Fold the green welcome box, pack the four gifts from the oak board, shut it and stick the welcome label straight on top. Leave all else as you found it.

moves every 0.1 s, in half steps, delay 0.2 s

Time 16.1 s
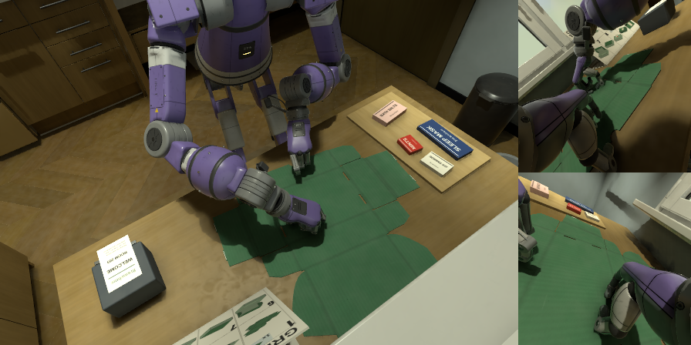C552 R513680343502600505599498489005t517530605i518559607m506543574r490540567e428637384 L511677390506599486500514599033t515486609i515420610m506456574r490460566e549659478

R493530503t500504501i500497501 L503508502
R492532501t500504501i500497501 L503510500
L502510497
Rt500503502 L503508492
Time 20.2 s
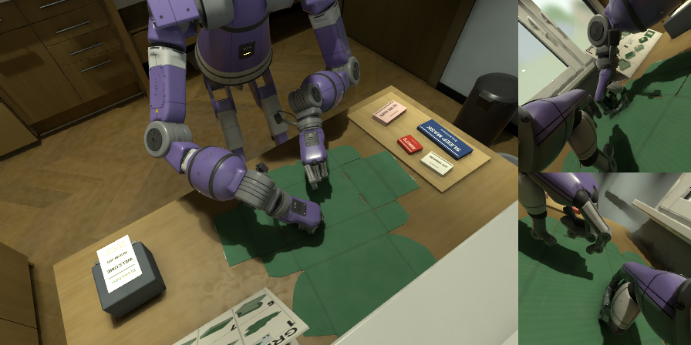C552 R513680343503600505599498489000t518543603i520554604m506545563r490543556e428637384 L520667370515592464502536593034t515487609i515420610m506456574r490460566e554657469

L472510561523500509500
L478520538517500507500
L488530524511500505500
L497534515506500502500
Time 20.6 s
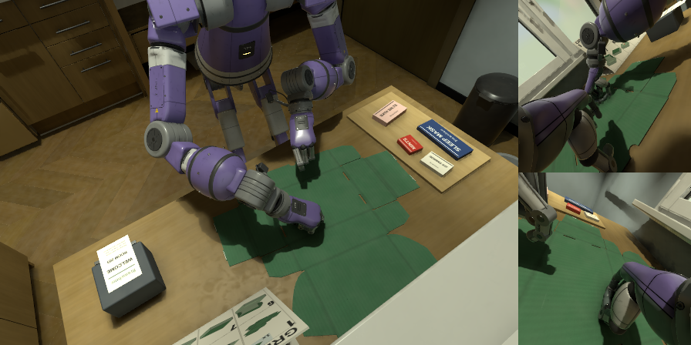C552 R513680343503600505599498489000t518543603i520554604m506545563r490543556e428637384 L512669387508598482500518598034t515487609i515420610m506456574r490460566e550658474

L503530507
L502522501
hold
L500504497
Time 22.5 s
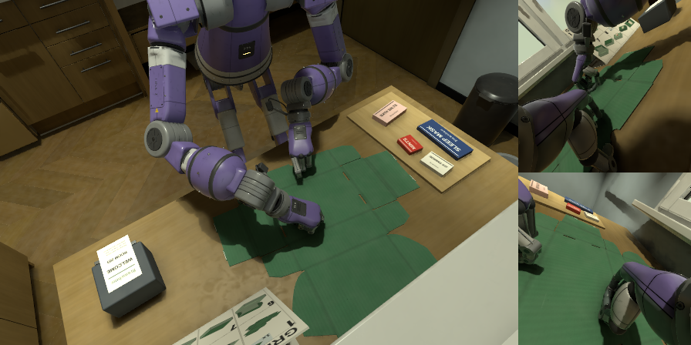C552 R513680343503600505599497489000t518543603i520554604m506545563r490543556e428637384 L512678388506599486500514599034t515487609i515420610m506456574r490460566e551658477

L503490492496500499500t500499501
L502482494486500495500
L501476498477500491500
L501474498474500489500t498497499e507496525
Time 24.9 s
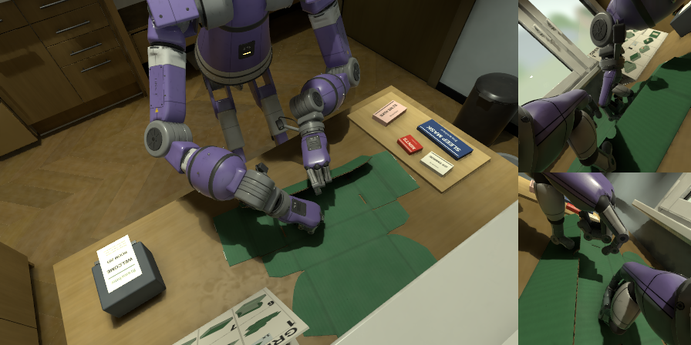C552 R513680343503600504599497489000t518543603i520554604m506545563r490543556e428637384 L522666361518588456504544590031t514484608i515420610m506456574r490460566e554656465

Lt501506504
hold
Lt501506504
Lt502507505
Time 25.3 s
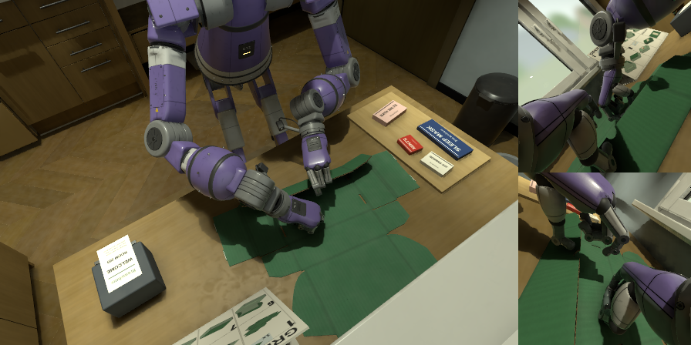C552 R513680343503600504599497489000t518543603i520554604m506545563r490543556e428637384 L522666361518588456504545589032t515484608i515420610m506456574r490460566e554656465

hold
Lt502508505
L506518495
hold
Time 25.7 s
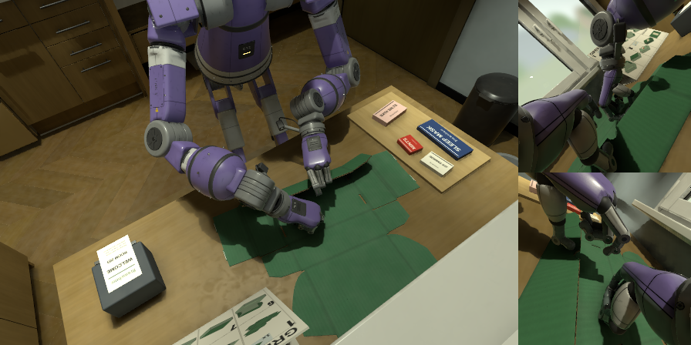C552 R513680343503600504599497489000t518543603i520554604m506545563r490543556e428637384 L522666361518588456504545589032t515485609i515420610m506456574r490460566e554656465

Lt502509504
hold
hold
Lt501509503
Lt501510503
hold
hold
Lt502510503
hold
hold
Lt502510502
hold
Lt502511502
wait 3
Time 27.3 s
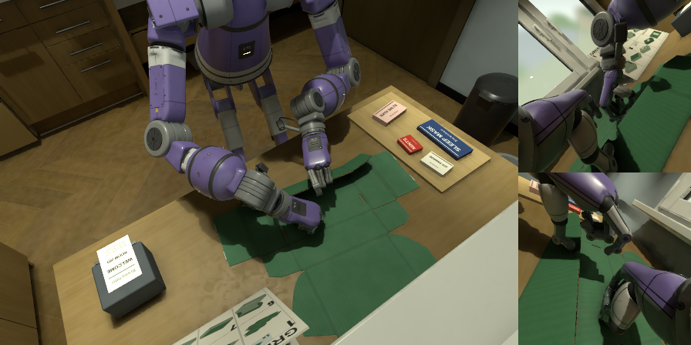C552 R513680343503600504599497489000t518543603i520554604m506545563r490543556e428637384 L523665361518588456504545589035t516487609i515420610m506456574r490460566e554656464

Lt502510502
Lt502509502
Lt502508501
hold
hold
Lt502508501
Lt502509500
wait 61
L499508509
L495494521
L489482534503500502500t502506500e505500513
L485476543511500505500t500502500
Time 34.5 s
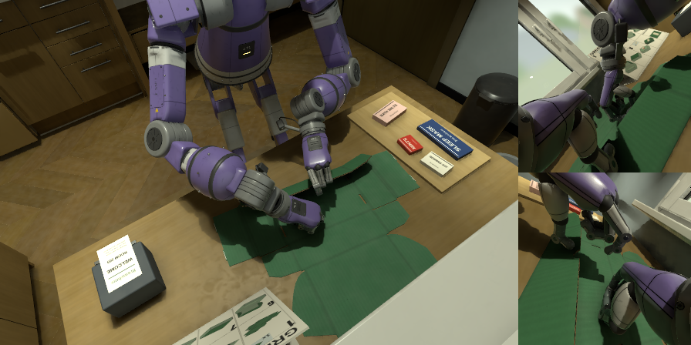C552 R513680343503600505599497489000t518543603i520554604m506545563r490543556e428637384 L522665361518588456504544590038t517491609i515420610m506456574r490460566e554656465

L482478543519500508500
L484484540526502511500t498497501
L499488533524506514500t498492500
L518490527518512515500t498491500
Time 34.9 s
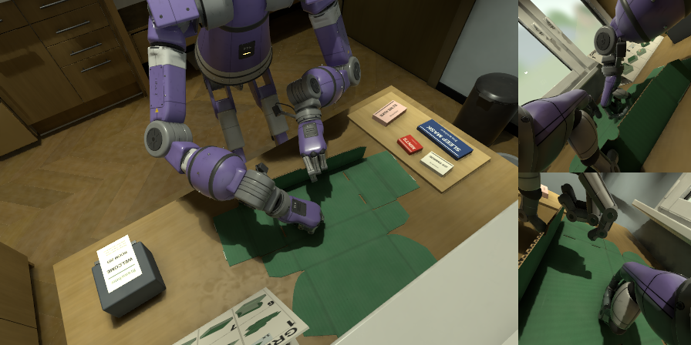C552 R513680343503600505599497489000t518543603i520554604m506545563r490543556e428637384 L519661370515591462503538593044t518497609i515420610m506456574r490460566e554656466

L532490527516518519500
L536490528517520521500t499497500
L540492530515524520500
L541494532512528518500
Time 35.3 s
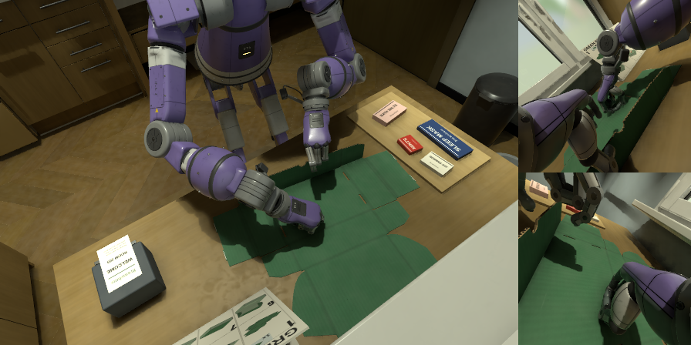C552 R513680343503600505599497489000t518543603i520554604m506545563r490543556e428637384 L521659378503597475507525597035t516488609i515420610m506456574r490460566e560653467

L545496534508532513500
L547498533503534510500
L549502534501534506500
L547502533501536506500
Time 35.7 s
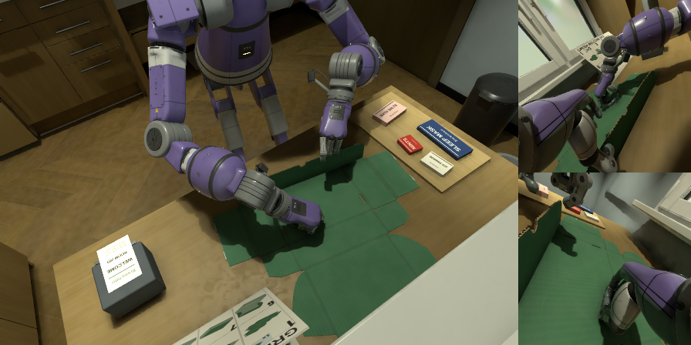C552 R513680343503600505599497489000t518543603i520554604m506545563r490543556e428637384 L529657385487598484523518596034t515487609i515420610m506456574r490460566e574645475

L544502531498534506500
L540504526494532508500
L531510519488526511500
L517514507480520511500
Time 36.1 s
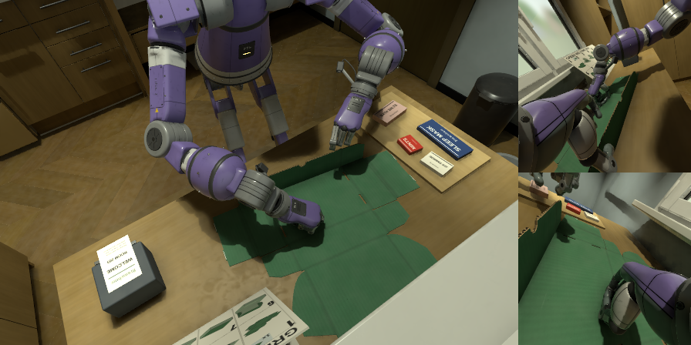C552 R513680343503600505599497489000t518543603i520554604m506545563r490543556e428637384 L538657392480597488546520587034t515487609i515420610m506456574r490460566e586633485

L506518502475514512500
L500522497471510514500
L498522496470508515500
L499520494472508512500
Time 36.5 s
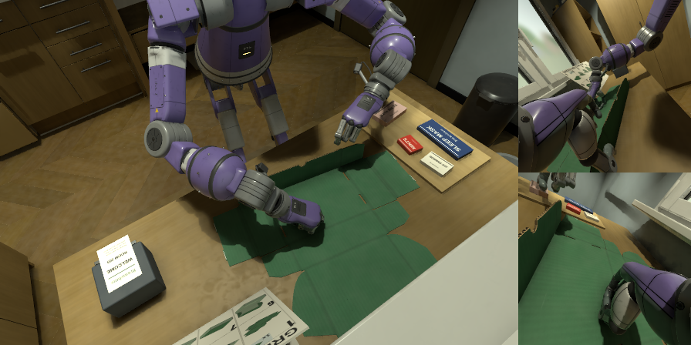C552 R513680343503600505599497489000t518543603i520554604m506545563r490543556e428637384 L542658395471593479557535575034t515487609i515420610m506456574r490460566e587629493

L499516494479506509500
L499512494487502505500
L501506496493500503500
L500504497
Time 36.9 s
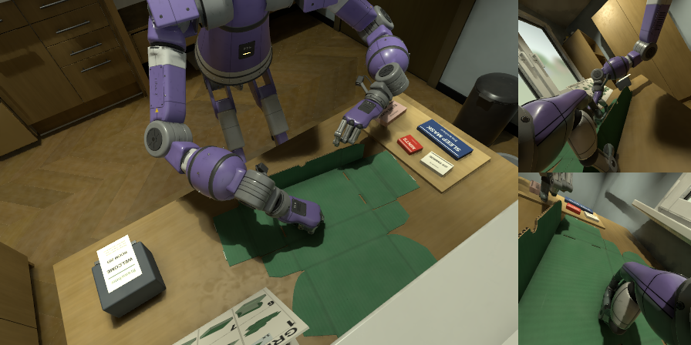C552 R513680343503600505599497489000t518543603i520554604m506545563r490543556e428637384 L541662394461584463556554563034t515487609i515420610m506456574r490460566e581635498

hold
hold
hold
hold
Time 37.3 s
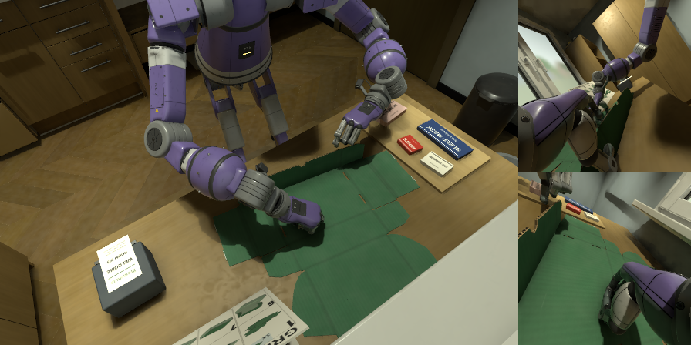C552 R513680343503600505599497489000t518543603i520554604m506545563r490543556e428637384 L541662394460583460555556561034t515487609i515420610m506456574r490460566e579637498

hold
L501502496
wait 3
L514502490
L527502482
L532502469500504500500
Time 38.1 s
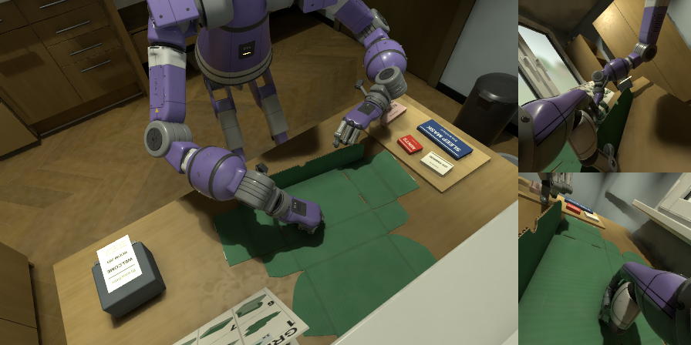C552 R513680343503600505599497489000t518543603i520554604m506545563r490543556e428637384 L541662393460583461555556561034t515487609i515420610m506456574r490460566e579637498

L527502458500508500500
L517502448500514500500
L506502443501518498500
L491502443501520498500t500499500
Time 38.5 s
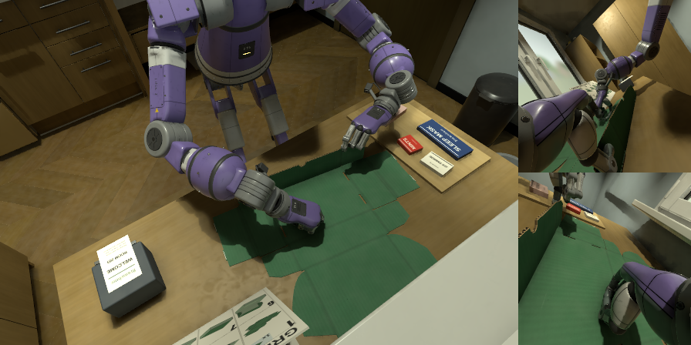C552 R513680343503600505599497489000t518543603i520554604m506545563r490543556e428637384 L546663388459583462557556560034t515487609i515420610m506456574r490460566e580638492

L476500447500520500500
L463500459500518500500
L456500472500516500500t499499499
L454500485500516500500t499499499
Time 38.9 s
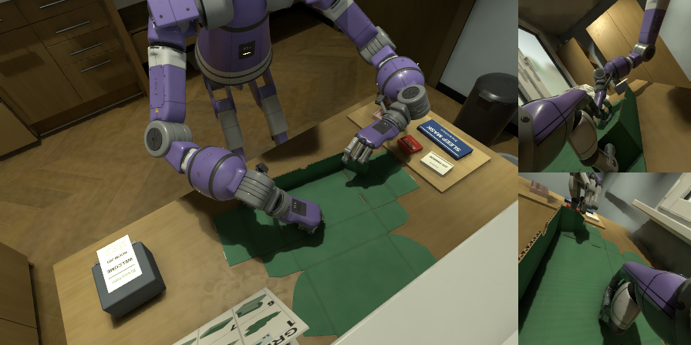C552 R513680343503600505599497489000t518543603i520554604m506545563r490543556e428637384 L544663376453583468566556550034t517487610i515420610m506456574r490460566e578641472

L452502496500516500500t498499499
L453504504500514500500
L453502511500514500500e496502495
L459502517502512501500
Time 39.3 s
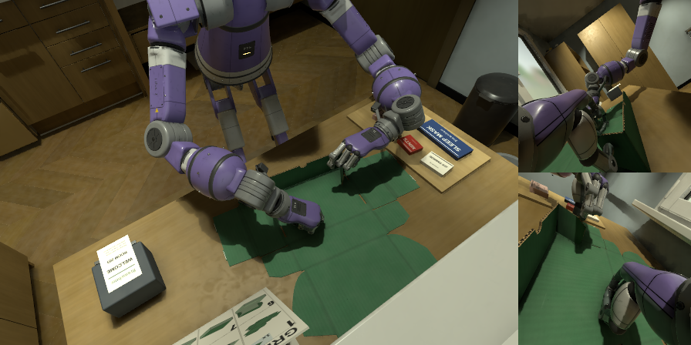C552 R513680343503600505599497489000t518543603i520554604m506545563r490543556e428637384 L535663374451583473571556543034t515487609i515420610m506456574r490460566e576642467

L466502520502512501500t501500501
L471502521500512500500
L476500520500510500500
L485502514
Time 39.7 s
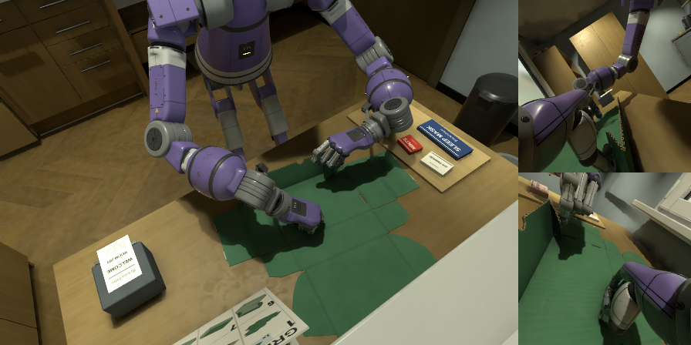C552 R513680343503600505599497489000t518543603i520554604m506545563r490543556e428637384 L526663378448583478574556536033t514486609i515420610m506456574r490460566e576643467

Lt501500500
Lt502500500
hold
hold
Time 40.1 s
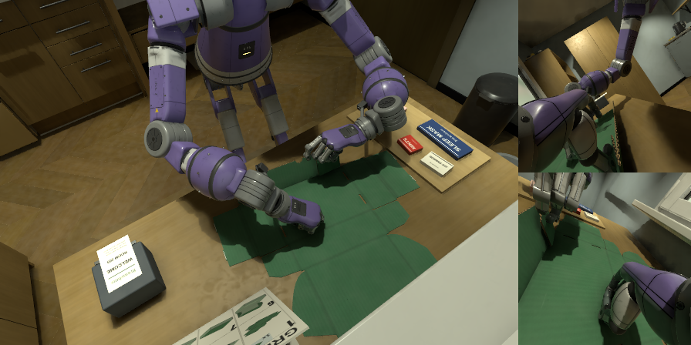C552 R513680343503600505599497489000t518543603i520554604m506545563r490543556e428637384 L523663382448583480576556533034t514487610i515420610m506456574r490460566e575643468

hold
hold
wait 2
L526500477500492500500
L552498458500482500500t501500499
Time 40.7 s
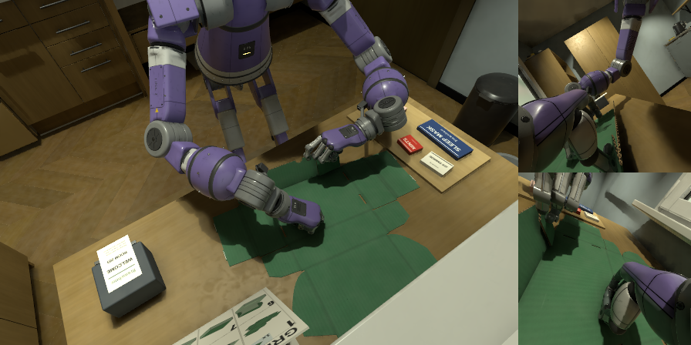C552 R513680343503600505599497489000t518543603i520554604m506545563r490543556e428637384 L523663381447583481576556533034t515487610i515420610m506456574r490460566e575643468

L565492460500478500500
L566488473500478500500
L557482489500482500500t499500501
L547474496501486498500t499500501
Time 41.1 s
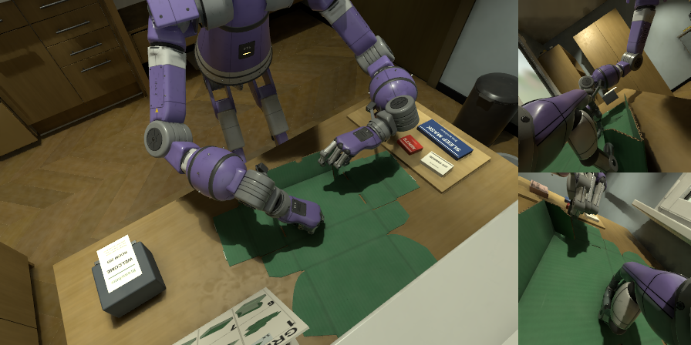C552 R513680343503600505599497489000t518543603i520554604m506545563r490543556e428637384 L533661375450583475572556541034t516486609i515420610m506456574r490460566e576642466

L533468494502490497500
L526468487502490494500
L529478479504488488500
L537490472507484480500
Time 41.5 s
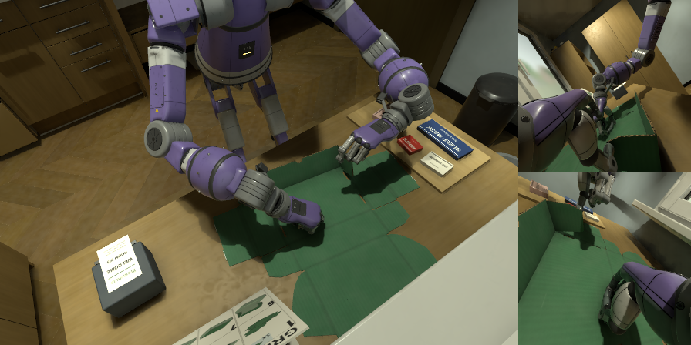C552 R513680343503600505599497489000t518543603i520554604m506545563r490543556e428637384 L542655374454584471568555549034t515487610i515420610m506456574r490460566e580639469

L545504468509480477500
L549512466510478475500
L550516467511478474500
L550518464510480472500
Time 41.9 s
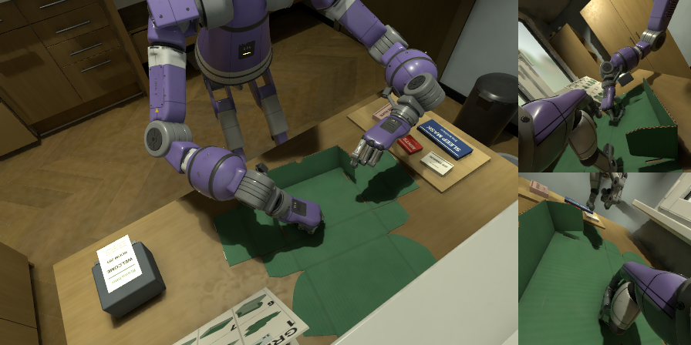C552 R513680343503600505599497489000t518543603i520554604m506545563r490543556e428637384 L550654368470590470568543559034t515487610i515420610m506456574r490460566e584635467

L549522461508480474500
L547528457508482479500
L550538450508486481500
L548548446508490486500
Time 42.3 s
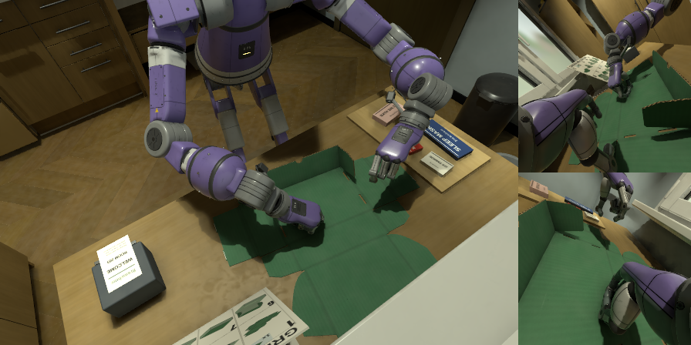C552 R513680343503600504599497489000t518543603i520554604m506545563r490543556e428637384 L563659360493596474564524573034t515487610i515420610m506456574r490460566e586631460

L546554442507492490500
L539556444505496493500
L529550459503498495500
L518544471502498497500
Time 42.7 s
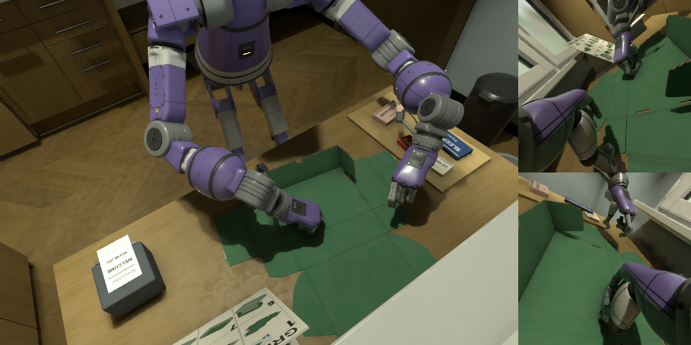C552 R513680343503600505599497489000t518543603i520554604m506545563r490543556e428637384 L572668350501598479561516577034t515487610i515420610m506456574r490460566e583630451

L509530484
L503520492
hold
hold
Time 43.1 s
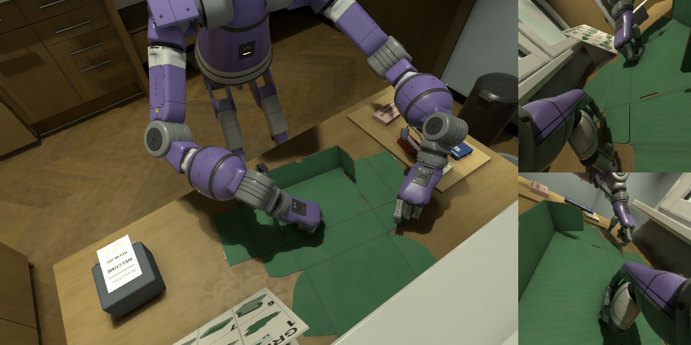C552 R513680343503600505599497489000t518543603i520554604m506545563r490543556e428637384 L575676346503598480561514578034t515487610i515420610m506456574r490460566e579630444

hold
L501510498
L502516497
L499516494
L496510495
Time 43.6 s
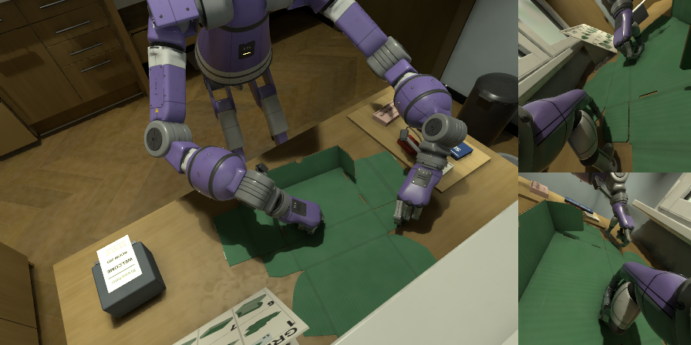C552 R513680343503600505599497489000t518543603i520554604m506545563r490543556e428637384 L575676346503598480561514578034t515487610i515420610m506456574r490460566e578631444

L493508495
L492506494
L490506493
L487506494
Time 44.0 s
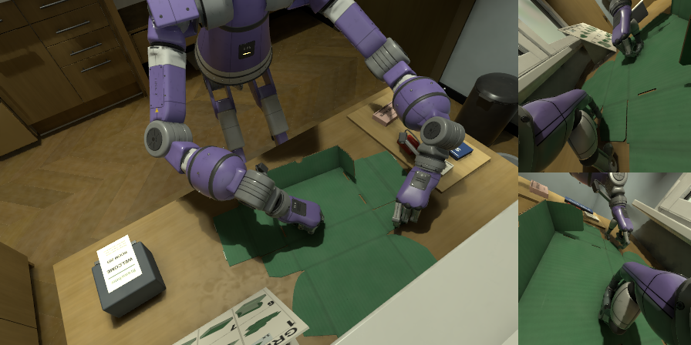C552 R513680343503600504599497489000t518543603i520554604m506545563r490543556e428637384 L574678345503598480561514578033t515486609i515420610m506456574r490460566e577631443

L489506495t501501500
L492504494
L493498495
L495492497498500503500t503499500
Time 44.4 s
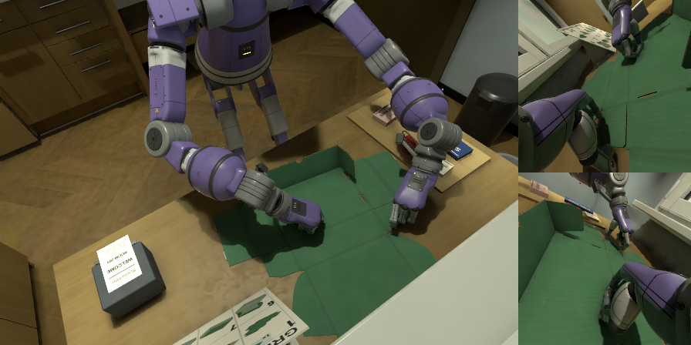C552 R513680343503600504599497489000t518543603i520554604m506545563r490543556e428637384 L573678344503598480561514578034t514487609i515420610m506456574r490460566e577632443

L498482496495500514500
L498476496491500523500t504498500
L498476496489500526500t504497499
L497482498489500526500
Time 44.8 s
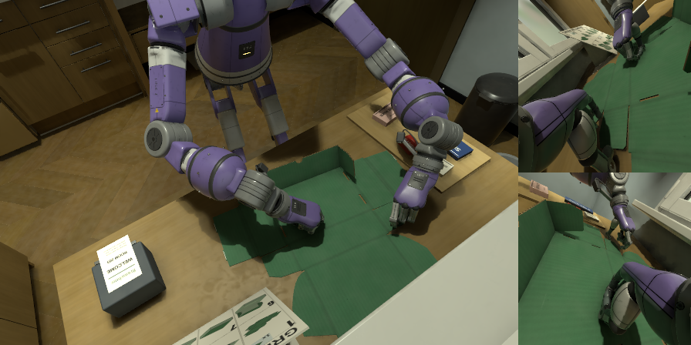C552 R513680343503600505599497489000t518543603i520554604m506545563r490543556e428637384 L572676344500598479561517578036t513489610i515420610m506456574r490460566e577631443

L495484497490500528500
L493482495492498526500t504497499
L487476494492498521500t505497499e500502503
L480472491494500515500t505497499e503500502
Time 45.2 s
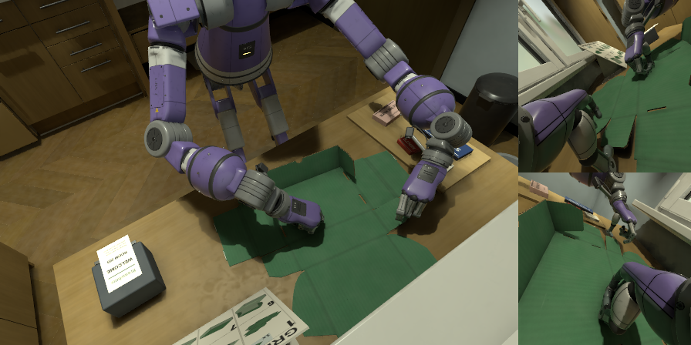C552 R513680343503600504599497489000t518543603i520554604m506545563r490543556e428637384 L572671344481594471556535575035t514488610i515420610m506456574r490460566e577633444

L473470486
L464476482t503498499
L452490478
L448502476
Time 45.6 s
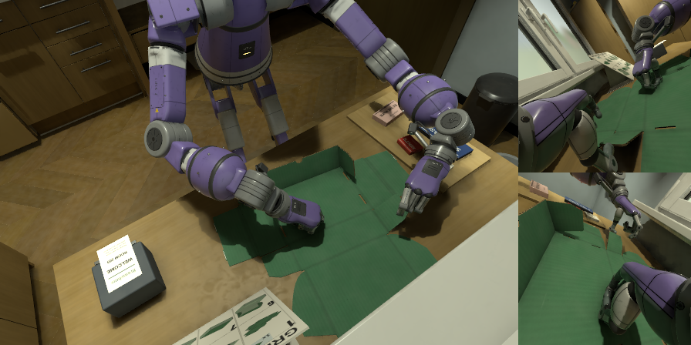C552 R513680343503600504599497489000t518543603i520554604m506545563r490543556e428637384 L569665343473591467552542574033t516486608i515420610m506456574r490460566e578632445

L450502477t501500501
L452502478
L454506478t500501501
L454516478t499500501
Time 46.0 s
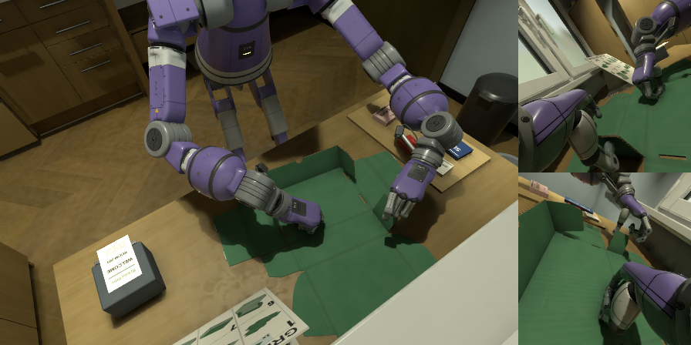C552 R513680343503600505599497489000t518543603i520554604m506545563r490543556e428637384 L559663339473591468552542574032t518485608i515420610m506456574r490460566e575634442

L462526481t498501501
L465532483
L473536486t498500500
L481534492t498500500
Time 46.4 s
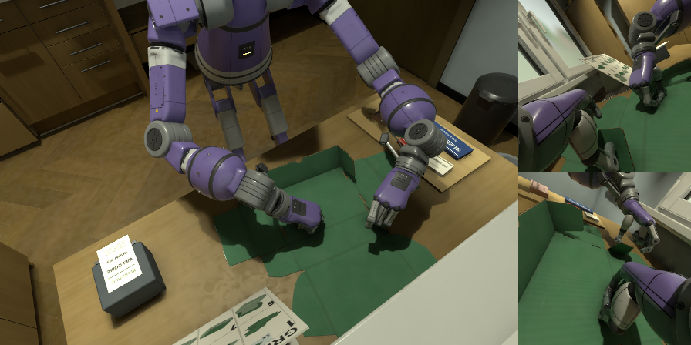C552 R513680343503600505599497489000t518543603i520554604m506545563r490543556e428637384 L549666335473591468552542574033t517486609i515420610m506456574r490460566e570636439

L489530495
L495522494
hold
Lt500501500
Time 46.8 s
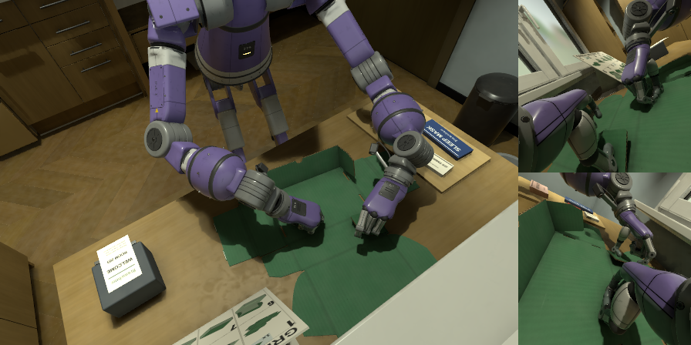C552 R513680343503600505599497489000t518543603i520554604m506545563r490543556e428637384 L545672334473591468552542574033t515486609i515420610m506456574r490460566e566638438

Lt501501500
hold
hold
L501504498t501501500
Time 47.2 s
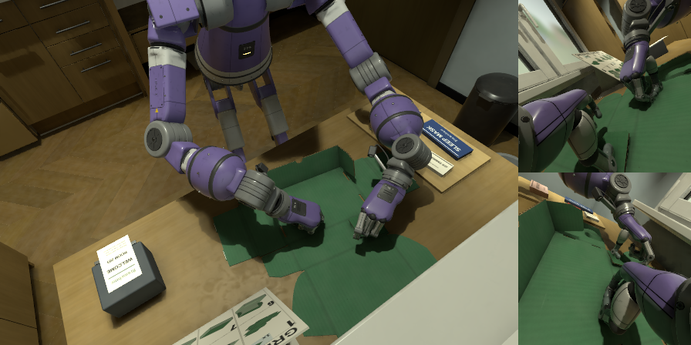C552 R513680343503600505599497489000t518543603i520554604m506545563r490543556e428637384 L545673333473591467552542574034t515487609i515420610m506456574r490460566e566638438

L507490500
L517468504t501501500
L529450508t501500500
L538444512t501500500
L543444515t500499500
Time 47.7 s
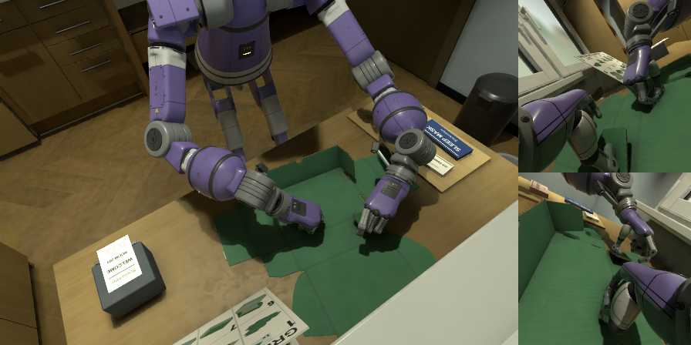C552 R513680343503600505599497489000t518543603i520554604m506545563r490543556e428637384 L547669334473591467552542574034t516487609i515420610m506456574r490460566e568637438

L546450515t499500500
L546464525501500498500
L546474539503500495500t499500500e538484536
L545490554505500489500e542486552
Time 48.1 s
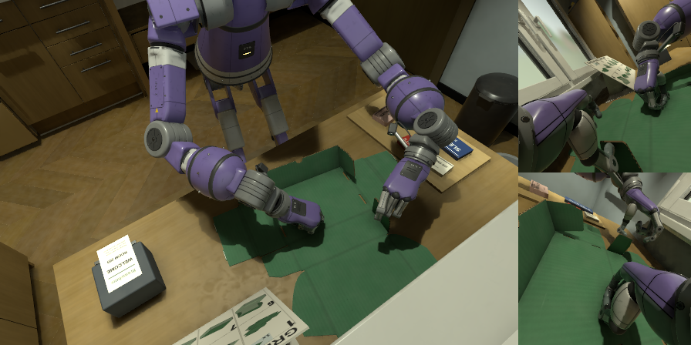C552 R513680343503600505599497489000t518543603i520554604m506545563r490543556e428637384 L557656339473591467552542574034t516487609i515420610m506456574r490460566e576633443

L549500569508500486500
L548516578509502484500
L547528582509502480500
L542538583511500478500
